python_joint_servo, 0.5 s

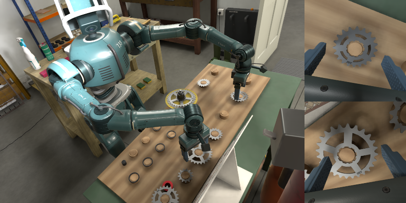R joints 86 11 -93 53 -90 83 -119, 591 -79 54, 0 1 -100, -32 -95 -1, 87. L joints 91 38 -101 56 -83 81 -157, 598 335 69, 1 0 -100, 11 -99 0, 98. Torso joints 443. Base. Camera 868 -501 774, -56 51 -65, 76 62 -17
right.servo_j([1.495, 0.192, -1.630, 0.929, -1.577, 1.456, -2.079])
right.gripper.move(0.087)
left.servo_j([1.588, 0.659, -1.770, 0.969, -1.454, 1.418, -2.733])
left.gripper.move(0.098)
torso.move(0.443)
base.move(0.000, 0.000, 0.000)

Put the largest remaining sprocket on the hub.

right.servo_j([1.478, 0.187, -1.636, 0.918, -1.584, 1.439, -2.074])
